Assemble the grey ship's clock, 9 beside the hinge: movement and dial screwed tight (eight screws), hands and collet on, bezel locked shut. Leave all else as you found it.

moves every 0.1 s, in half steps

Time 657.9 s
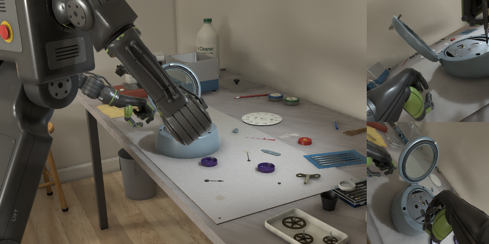C519 R488613575511599504559490580000t517536606i519552608m506545563r490543555l478542550e499586486 L463636621536593492412531464003t517466607i518440607m506457574r490460566l479461559e358565633

R501490498500458500500t504511494i502490493
R507484497500476500500t503509496i502492495
R534478496501490503500t501507497i501494496e536462483
R564476494502498504500t500504498i499496497e542448473
R587484493t500503499i499497498m500499502r500499502l501500502
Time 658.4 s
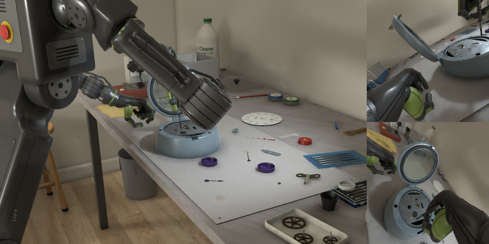C519 R498609574509599506545491589000t518535606i519552608m506545563r490543555l478542550e509575479 L463636621536593492412531464003t517466607i518440607m506457574r490460566l479461559e358565634

R595494491m500499503r500499503l501499503
R592506492m500499504r500499503l501499503
R578512492t500503498r500499502
R545508494500500500500
R514502497t500504498
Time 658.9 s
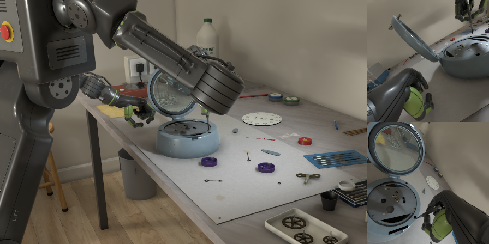C519 R517611572508599506545491589000t518535606i519552608m506544567r490541559l478541554e515565472 L463636620536593492412531464003t517466607i518440607m506457574r490460566l479461559e358565633

Rt500503498
hold
Rr500500501
Rm500500501l501500501
R497498501
hold
